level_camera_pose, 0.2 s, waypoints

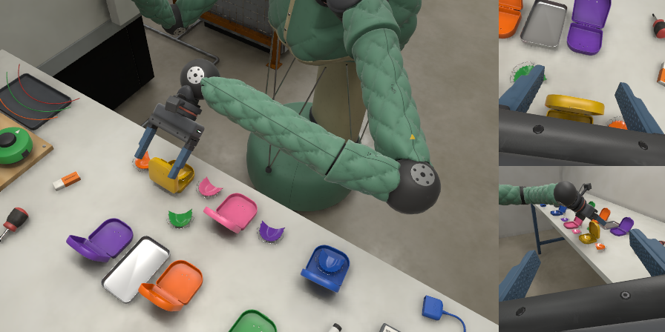R -323 622 1078, 41 7 -91, -86 -29 -41, 110. L -199 762 604, -46 58 -67, -82 0 57, 88. Camera 867, 1 79 62, 100 -1 0
R419655519541507409414471459110 L450691401454558433418500557088

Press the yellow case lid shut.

R419655520541507409414471459110 L450691401454558433418500557048
